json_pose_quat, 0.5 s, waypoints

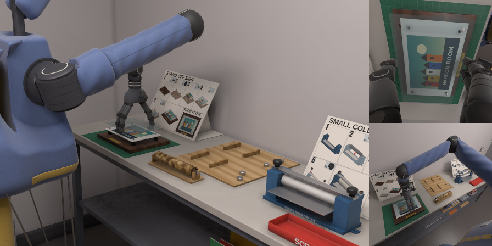R 663 173 84, 0 0 -100, -100 6 0, 152, tips 0 -92 177, 15 86 178, -15 86 178. Camera -678 -1639 766, 64 71 -29, 74 -67 1
{"arm": {"position": [0.663, 0.173, 0.084], "rotation": [0.001, 0.685, -0.729, 0.002], "gripper": 0.152, "thumb": [0.000, -0.092, 0.177], "index": [0.015, 0.086, 0.178], "middle": [-0.015, 0.086, 0.178]}}

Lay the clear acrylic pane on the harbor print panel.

{"arm": {"position": [0.657, 0.173, 0.075], "rotation": [-0.008, 0.684, -0.729, 0.006], "gripper": 0.141, "thumb": [0.000, -0.080, 0.181], "index": [0.015, 0.077, 0.181], "middle": [-0.015, 0.078, 0.180]}}
